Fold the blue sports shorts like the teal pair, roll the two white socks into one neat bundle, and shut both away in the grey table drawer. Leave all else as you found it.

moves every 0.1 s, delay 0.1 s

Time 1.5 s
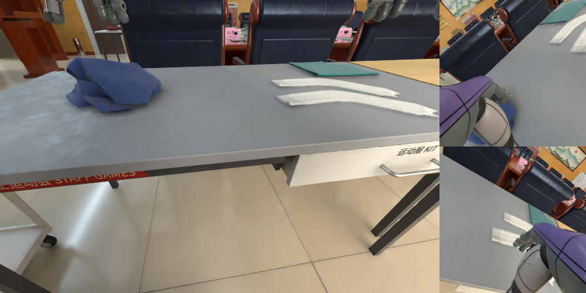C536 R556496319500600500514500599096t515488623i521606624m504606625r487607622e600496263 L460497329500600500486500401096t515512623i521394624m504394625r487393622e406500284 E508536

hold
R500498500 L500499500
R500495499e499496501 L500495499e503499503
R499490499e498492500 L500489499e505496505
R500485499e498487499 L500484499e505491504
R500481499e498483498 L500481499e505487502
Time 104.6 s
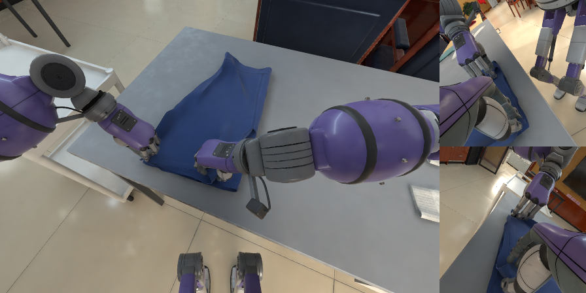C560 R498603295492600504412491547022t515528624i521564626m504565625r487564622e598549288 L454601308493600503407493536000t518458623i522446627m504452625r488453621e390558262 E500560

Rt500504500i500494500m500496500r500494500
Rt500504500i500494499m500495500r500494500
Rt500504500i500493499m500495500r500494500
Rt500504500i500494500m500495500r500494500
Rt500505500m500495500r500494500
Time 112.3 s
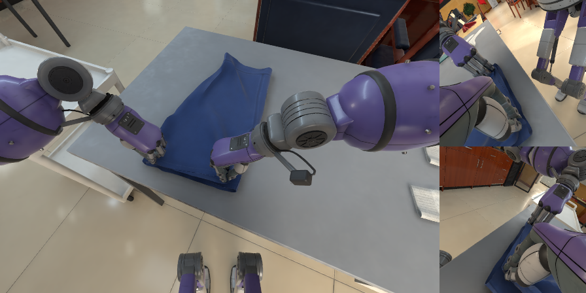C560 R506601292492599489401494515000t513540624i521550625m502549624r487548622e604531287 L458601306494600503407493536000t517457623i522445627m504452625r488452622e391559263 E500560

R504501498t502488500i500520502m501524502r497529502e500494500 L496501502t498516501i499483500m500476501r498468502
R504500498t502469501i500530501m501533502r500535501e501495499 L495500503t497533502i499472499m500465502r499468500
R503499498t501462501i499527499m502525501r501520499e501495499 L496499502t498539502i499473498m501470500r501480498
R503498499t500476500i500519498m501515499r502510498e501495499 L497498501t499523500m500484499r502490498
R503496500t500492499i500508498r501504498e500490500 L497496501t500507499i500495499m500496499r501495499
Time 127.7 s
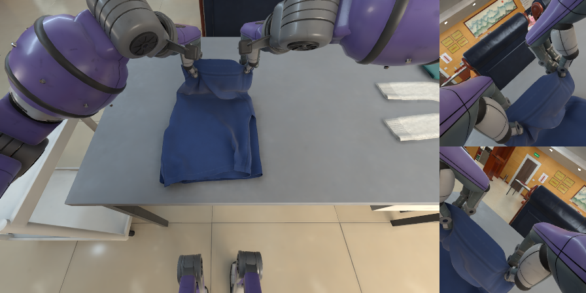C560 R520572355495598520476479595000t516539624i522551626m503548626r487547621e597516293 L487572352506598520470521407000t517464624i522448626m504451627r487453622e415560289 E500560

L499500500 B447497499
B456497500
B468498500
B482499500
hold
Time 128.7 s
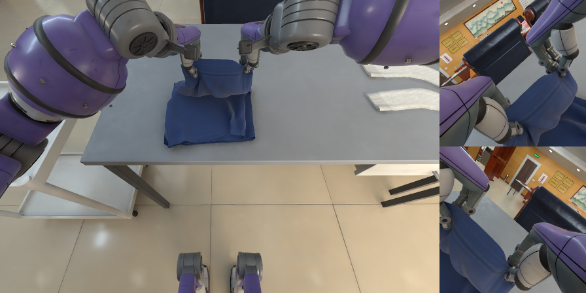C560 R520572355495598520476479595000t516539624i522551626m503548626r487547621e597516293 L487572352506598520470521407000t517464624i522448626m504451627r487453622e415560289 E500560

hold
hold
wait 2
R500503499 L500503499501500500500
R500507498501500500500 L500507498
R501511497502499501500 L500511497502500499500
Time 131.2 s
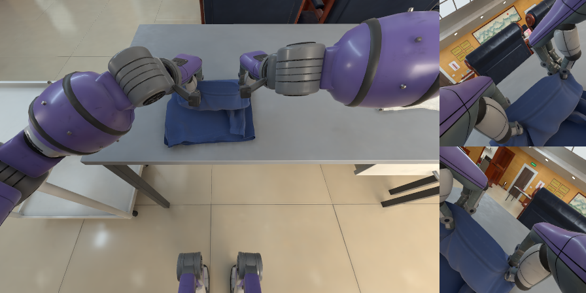C560 R520585352493596526475473593000t516539624i522551626m503548626r487547621e599527292 L488585349509595529471530409000t517463624i522447626m504451627r487453622e411569280 E500560

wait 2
L500500500
hold
B494500500
B480500500
R501498498t506541475 B466500500
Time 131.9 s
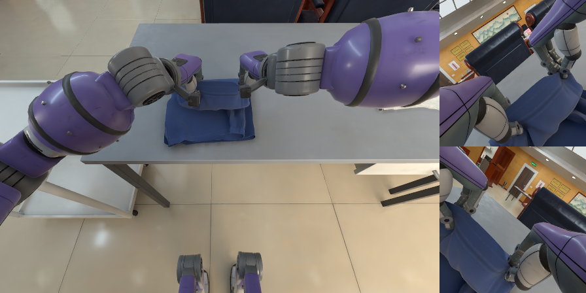C560 R520586351493596526475473593000t516539624i522551626m503548626r487547621e599527290 L487586349509595529471530409000t517463624i522447626m504451627r487453622e411569279 E500560

B459500500
B464500500
B480500500
hold
R500503504
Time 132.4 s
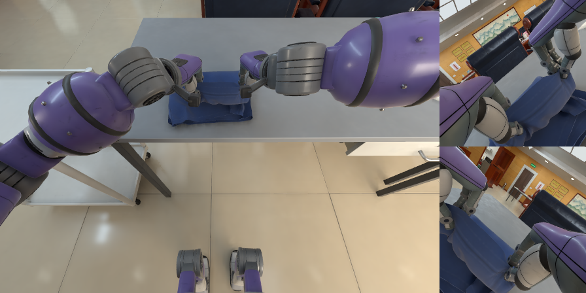C560 R520585352493596527475472593000t516539624i522551626m503548626r487547621e600527291 L487585349509595529471531409000t517463624i522447626m504451627r487453622e411569280 E500560

hold
hold
hold
hold
hold
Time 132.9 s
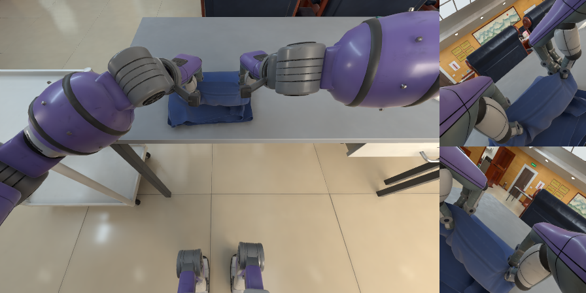C560 R520585352493596526475473593000t516539624i522551626m503548626r487547621e600527292 L487585349509595529471530409000t517463624i522447626m504451627r487453622e411569280 E500560

R500502499 L500502499501500500500
R501505498500499500500 L500505497502500499500
R501508496500498500500 L500508496503499499500
R501510495499497500500 L501511496504498499500
R502512495499497500500 L501512495504499499500
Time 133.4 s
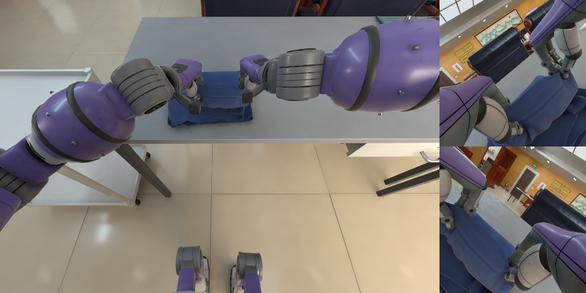C560 R520588350492596526472473592000t516539624i522551626m503548626r487547621e600528291 L488588348510594533472535410000t517463624i522447626m504451627r487453622e411572277 E500560

R502512496500497500500 L501512495505499498500
R501512495500497499500 L500512495505499498500
R501512495499497499500 L500512495505499499500
R502512495499497500500 L500512495504499499500
R502511496500497500500 L501512495504499498500
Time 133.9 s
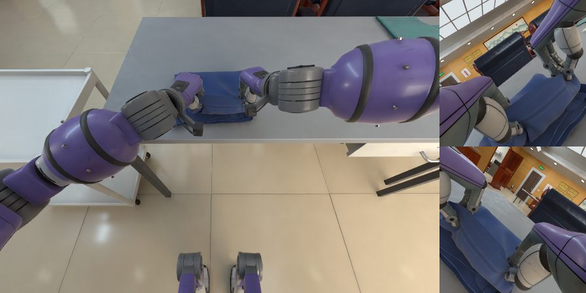C560 R521595348491597524467474591000t516539624i522551626m503548626r487547621e602532289 L488595346512590541475543413000t517463624i522447626m504451627r487453622e410577270 E500560

R502509497500498500500 L500510496504499499500
R501506498500499500500 L500507497
R501503499 L500504499501499500500
L500501500
R500501500
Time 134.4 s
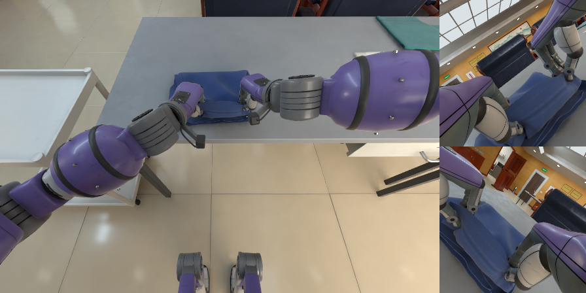C560 R521598347491597524465474590000t516539624i522551626m503548626r487547621e602533289 L488598344512588545477547415000t517463624i522447626m504451627r487453622e410580267 E500560

hold
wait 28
R501501498 L499502499m502516490
R501502496t504531484i497480490m501493495r500505501 L499503497t503466482i497522489m501509493r500496500
R500502496498499499500t501508496i499502499m501509498r500512501 L500502496499500500500t499490495i499502497m500493497r500486501
R500502496497498499500t499487501i499516500m500523502r500520501 L500502496497500501500t498510500i499487500m501483499r500483500
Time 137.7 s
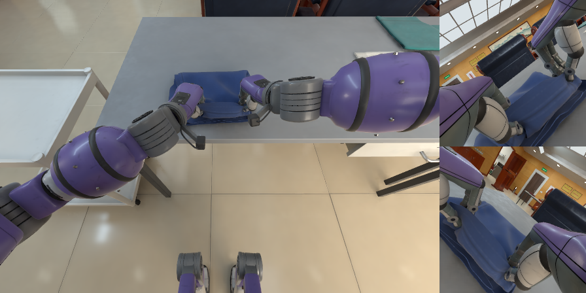C560 R521598345491597523464475590000t515540623i522553626m503550625r487552622e603533289 L488598343512589545476546415000t517462624i522446627m503448626r487448622e410580266 E500560

R500501496497497499500t500482501i499519500m501517500r500515500 L500501496496500501500t498516501i499484499r500482500
R500500496497497499500t500479502i499518499m501515500r501509499 L500500495497500501500t498518501i499483498m501483499r500488499
R500499495497498498500t500491501i500508499m501505499r501506499 L500499495497500501500t499509501i500491499m500492500e498495504
R500499494497498498500t500499500i500501499r500504500 L500499494496500501500t500502500i500498500m500497500
R499498492497498499500 L500498492496500501500t500499500
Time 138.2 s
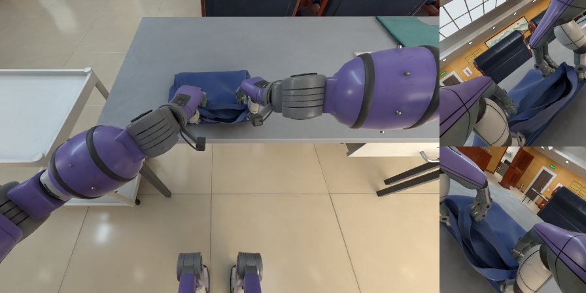C560 R521599343492598518460481590036t515521625i521572625m504571625r488569621e603531289 L488599341510591540476541412036t515479625i521428625m504428625r487429622e410579268 E500560

R499497490496498499500 L501498489497500500500
R500496487496497498500i500499500 L501496487497500500500t500499500
R500495485497497498500 L500495485496500501500
R500492486497498499500e501488499 L500491486496500501500
R500487489497498499500e501485499 L500486489497500501500
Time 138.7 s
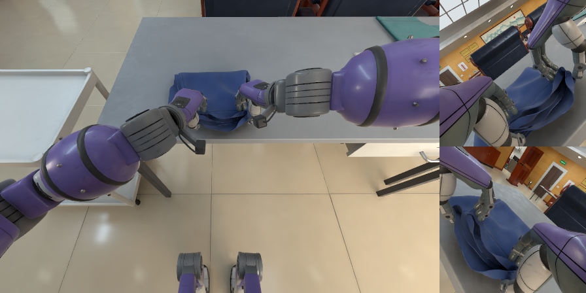C560 R521597336494599511455487589033t515523624i521571625m504571625r487570622e604527288 L488597334509594533475535410033t515477624i521429625m504429625r487429622e409578268 E500560

R500478493497498498500 L500478493497500501500
R500471496497498498500 L501470497497500501500
R499464501496497498500 L501464501496501501500e506485524
R499464505 L500464504496501501500e506482526
R499477504498499499500 L500477503498500501500e505488516
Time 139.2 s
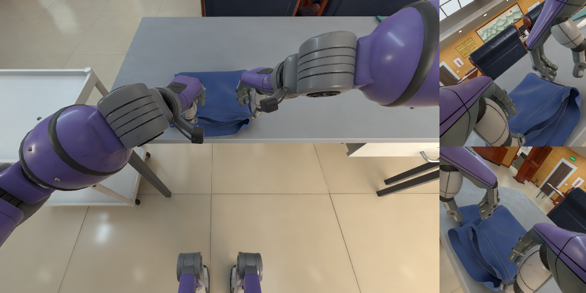C560 R521579334497600505451494587033t515523624i521571625m504571625r487571622e604514286 L488580332508596527474528408033t515477624i521429625m504429625r487429622e412572278 E500560

R500493501 Le503497505
hold
hold
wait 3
R501500501
hold
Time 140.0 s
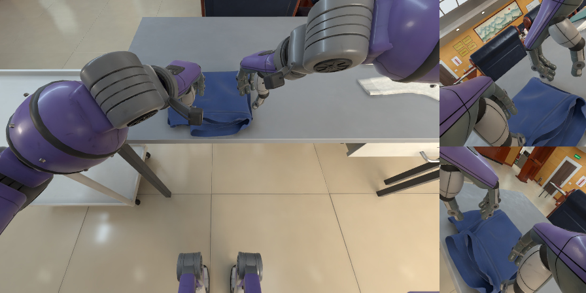C560 R521578334498600504451495587033t515523624i521571625m504571625r487571622e604513286 L488578332507596527474528407033t515477624i521429625m504429625r487429622e412571279 E500560

hold
hold
R503500500t500494501i500506501m500506500r500507500 L498500506499503501500t500506500i500494500m500494500r500494500
R507501501500499500500t500493501i500507501 L497501512498506501500t500507500i500493500m500493500r500493500
R512501502t500494500 L495501519498510502500
R516501503499499500500 L494501523497514503500
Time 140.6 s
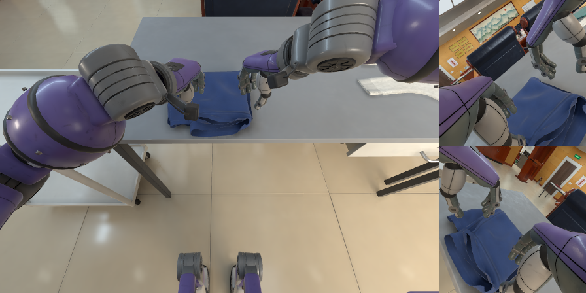C560 R524578335498600504450495587045t515517625i521577626m504577626r487577622e606513284 L487578337508597524466525409045t515483624i521423625m504423625r487423622e410569279 E500560

R518501503 L493501525496515503500
R518502503499499499500 L492501527497515503500
R518502503 L493501527497515503500
R518501503 L493501526497515503500
R519501503499499500500 L493501526496515503500
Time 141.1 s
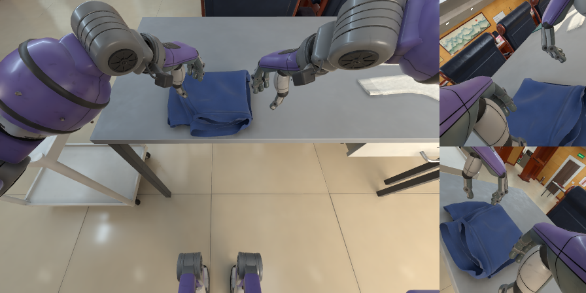C560 R533579336498600503449497586046t515516624i521577626m504577626r487577622e612514278 L484579349507599515442517420046t515484624i521422625m504423625r487422622e408561284 E500560

R518502503 L493501525496515503500
R517501503499499499500e506498491 L493501526497515503500
R517501503e507497490 L493501526497515503500
R518502503 L494501526497515503500
R518502503499499500500 L494502526497515503500
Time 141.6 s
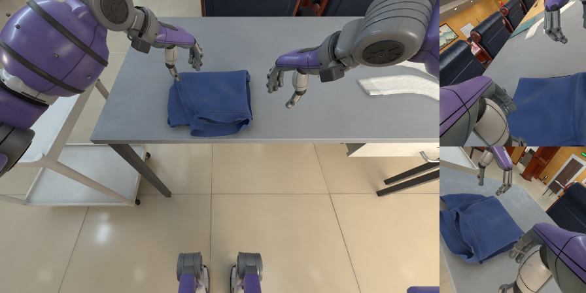C560 R543579338499600501448498585046t515516624i521577626m504577626r487577622e616515272 L480579363505600507421508439046t515484624i521422625m504422625r487422622e415555293 E500560

R518502503 L493502527497515503500
R517501503499499499500 L493502525497514503500
R513501502 L495501520498511503500
R510501502 L496501514499508502500
L498501506500504501500
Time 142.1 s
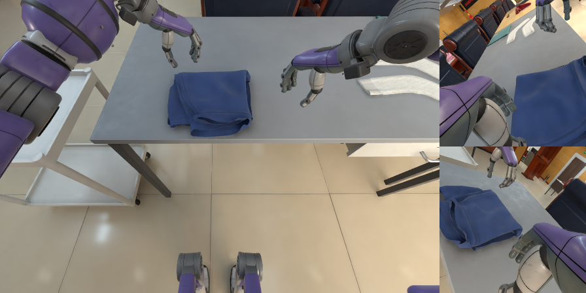C560 R552580339500600500446500584046t515516624i521577626m504577626r487577622e618516268 L477580376501600500408501461046t515484624i521422625m504422625r487422622e429546302 E500560

R501500500 L499500502500501501500
hold
hold
hold
B501499500
B501497500
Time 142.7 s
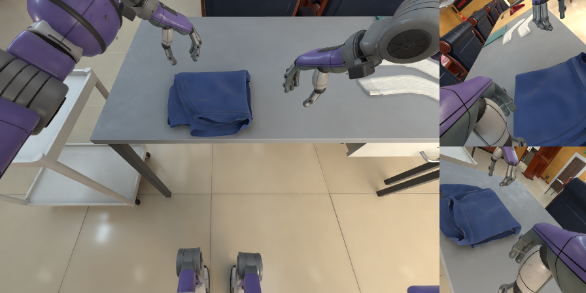C560 R553580339500600500446500584046t515516624i521577626m504577626r487577622e619516268 L476580377500600500407500463046t515484624i521422625m504422625r487422622e430546303 E500560

R500500500 B501495500
B502493500
B502490500
B503488500
B503486500
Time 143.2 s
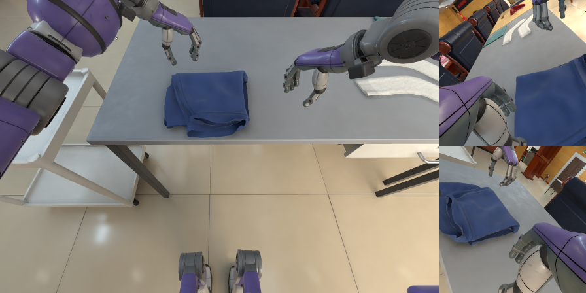C560 R552580339500600500446500584046t515516624i521577626m504577626r487577622e619516268 L476580377500600500407500463046t515484624i521422625m504422625r487422622e430546303 E500560

B504484500
B504482500
B504481500
B505479500
B506477500
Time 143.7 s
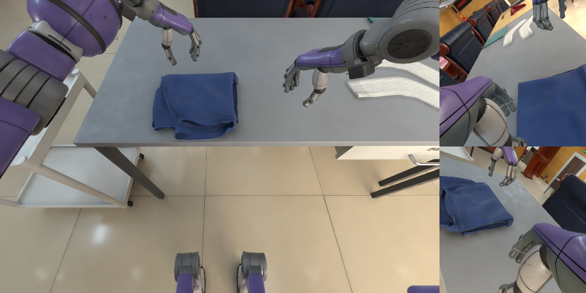C560 R552580339500600500446500584046t515516624i521577626m504577626r487577622e619516268 L476580377500600500407500463046t515484624i521422625m504422625r487422622e430546303 E500560

B506474500
B506473500
B506472500
B507470500
B508468500
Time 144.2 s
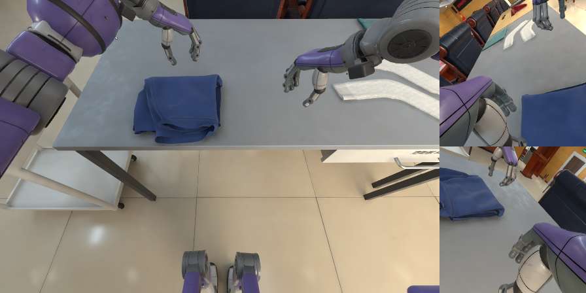C560 R553580339500600500446500584046t515516624i521577626m504577626r487577622e621516269 L476580377500600500407500463046t515484624i521422625m504422625r487422622e432546303 E500560

B508467500
B508466500
B508465500
B508464500
B508463500
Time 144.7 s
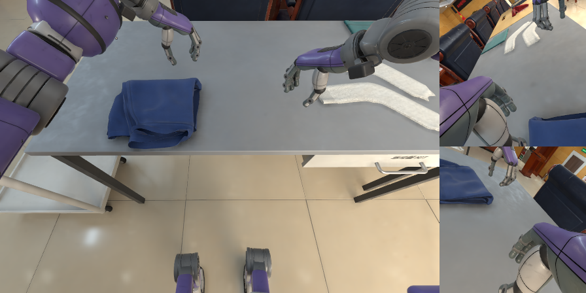C560 R552580339500600500446500584046t515516624i521577626m504577626r487577622e621516268 L476580377500600500407500463046t515484624i521422625m504422625r487422622e432546303 E500560

B509462500
B509462500
B509462500
B509461500
B509460500
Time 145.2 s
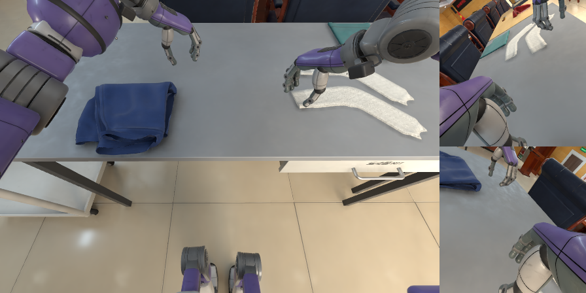C560 R552580339500600500446500584046t515516624i521577626m504577626r487577622e621516268 L476580377500600500407500463046t515484624i521422625m504422625r487422622e432546303 E500560

B509460500
B509461500
B510460500
B510460500
B510460500
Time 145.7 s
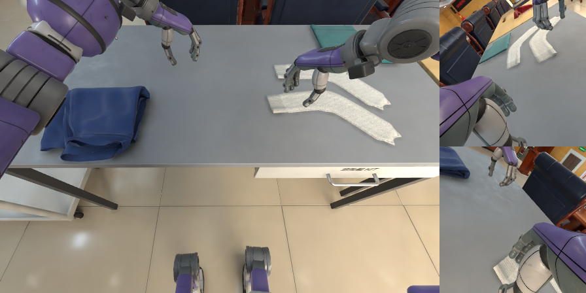C560 R553580339500600500446500584046t515516624i521577626m504577626r487577622e621516269 L477580377500600500407500463046t515484624i521422625m504422625r487422622e432546304 E500560

B509460500
B509460500
B509461500
B509462500
B509463500
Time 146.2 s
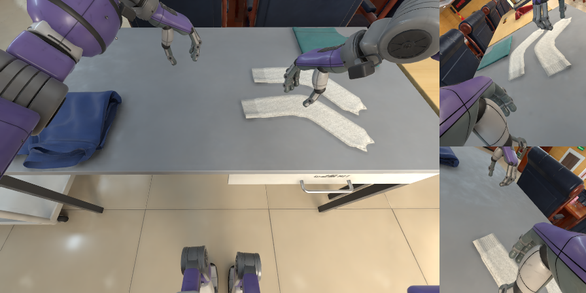C560 R552580339500600500446500584046t515516624i521577626m504577626r487577622e621516269 L476580377500600500407500463046t515484624i521422625m504422625r487422622e432546303 E500560

B508465500
B508465500
B508466500
B508467500
B507468500
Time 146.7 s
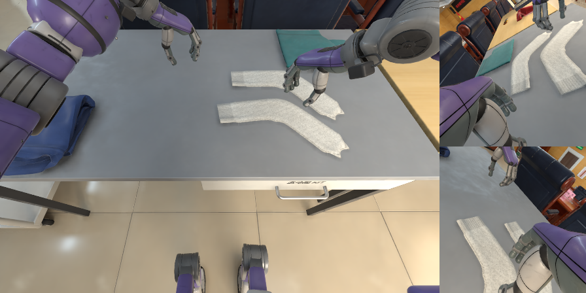C560 R552580339500600500446500584046t515516624i521577626m504577626r487577622e620516268 L476580377500600500407500463046t515484624i521422625m504422625r487422622e431546303 E500560

B507470500
B506472500
B506473500
B506474500
B506477500
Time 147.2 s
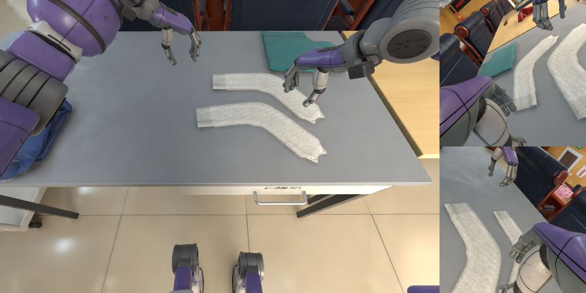C560 R552580339500600500446500584046t515516624i521577626m504577626r487577622e620516268 L476580377500600500407500463046t515484624i521422625m504422625r487422622e431546303 E500560

B505479500
B505480500
B504481500
B504483500
B503486500
